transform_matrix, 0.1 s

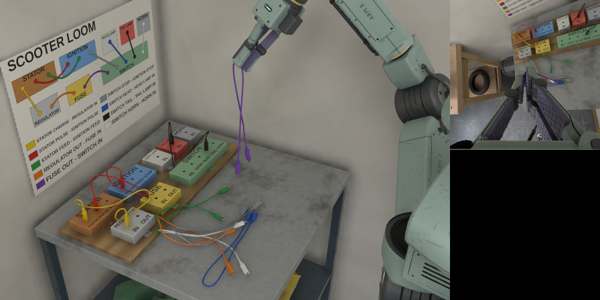R 668 -73 453, 44 35 -83, 4 -93 -37, 2. Base. Camera 67 708 892, 53 -64 -56, -77 -64 -1
matrix: 0.895 0.043 0.444 0.668 -0.128 -0.929 0.346 -0.073 0.428 -0.366 -0.826 0.453; gripper: 0.002
base: 0.000 0.000 0.000

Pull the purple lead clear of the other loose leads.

matrix: 0.895 0.043 0.445 0.668 -0.127 -0.930 0.346 -0.073 0.428 -0.366 -0.826 0.453; gripper: 0.000
